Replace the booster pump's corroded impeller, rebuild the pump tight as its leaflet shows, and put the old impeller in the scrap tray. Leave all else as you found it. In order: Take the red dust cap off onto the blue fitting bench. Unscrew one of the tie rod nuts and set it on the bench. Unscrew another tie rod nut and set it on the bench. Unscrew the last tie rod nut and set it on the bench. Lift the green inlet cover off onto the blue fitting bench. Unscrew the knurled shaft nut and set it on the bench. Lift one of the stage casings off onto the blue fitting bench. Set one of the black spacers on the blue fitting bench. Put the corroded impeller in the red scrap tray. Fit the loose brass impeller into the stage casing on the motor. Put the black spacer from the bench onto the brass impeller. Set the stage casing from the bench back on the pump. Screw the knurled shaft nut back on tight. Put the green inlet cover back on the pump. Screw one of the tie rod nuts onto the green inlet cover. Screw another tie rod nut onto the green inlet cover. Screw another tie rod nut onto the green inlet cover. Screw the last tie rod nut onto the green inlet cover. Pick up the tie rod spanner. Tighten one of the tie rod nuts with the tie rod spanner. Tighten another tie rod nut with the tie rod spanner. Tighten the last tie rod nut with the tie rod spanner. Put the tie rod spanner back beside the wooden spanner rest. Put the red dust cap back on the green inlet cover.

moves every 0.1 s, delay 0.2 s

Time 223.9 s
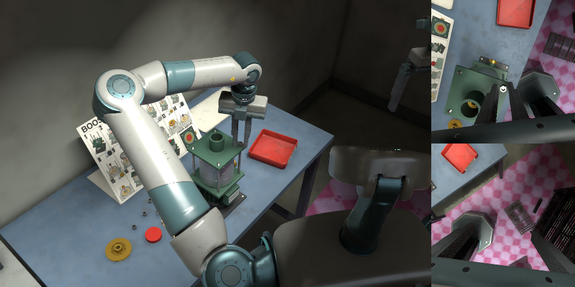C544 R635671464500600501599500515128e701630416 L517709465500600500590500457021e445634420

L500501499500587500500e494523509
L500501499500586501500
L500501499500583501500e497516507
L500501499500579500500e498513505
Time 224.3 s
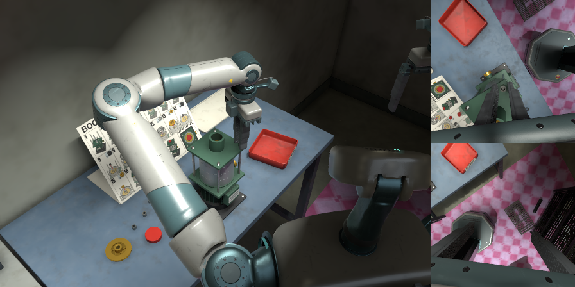C544 R635671464500600501599500515128e701630416 L517709465500600500512500401021e443641423

L500501499500577500500
L500500499500578500500
L500500499500579501500e498518507
L499501499500581501500
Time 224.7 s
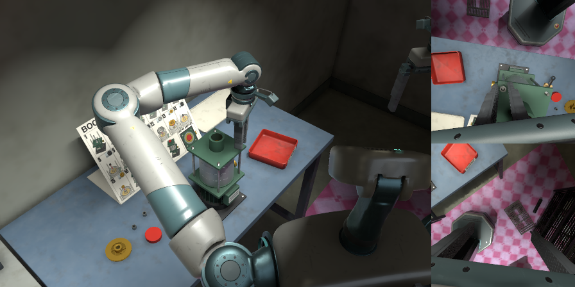C544 R635671464500600501599500515128e701630416 L517709465500600500436500424021e442646425

L499501499500579501500e499516507
L500501499500573500500
L500501499500560500479
L500501499500539500500
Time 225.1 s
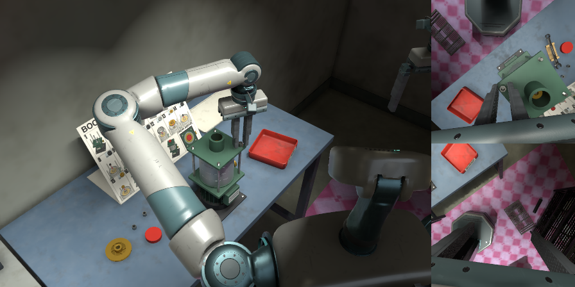C544 R635671464500600501599500515128e701630416 L517709465500600500401500486021e441651427

L499501499500521501500
hold
L499501499500494500500
L499501499500470500500e500491496
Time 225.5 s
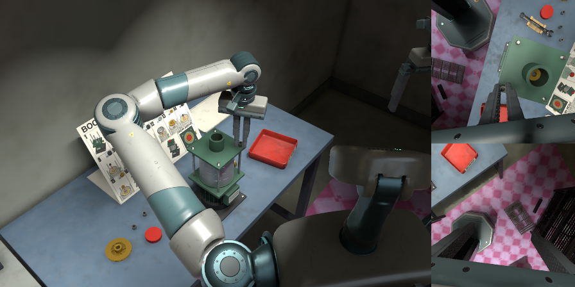C544 R635671464500600501599500515128e701630416 L517709465500600500404500528012e442654428

L499501499500447500500
L499501499500430500500
L499501499500422500500e501480492
L499501499500418500500
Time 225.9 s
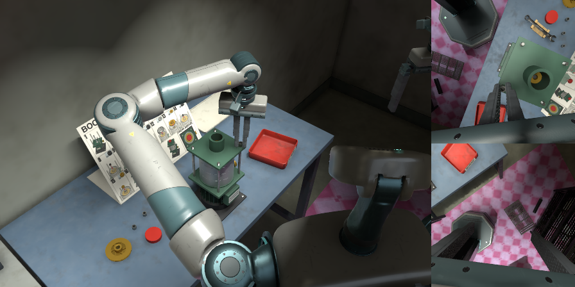C544 R635671464500600501599500515128e701630416 L517709465500600500400500498012e442651427

L499501499500417500500
L499501499500416500500e503477491
L499501499500415500500
L499501499500414500500
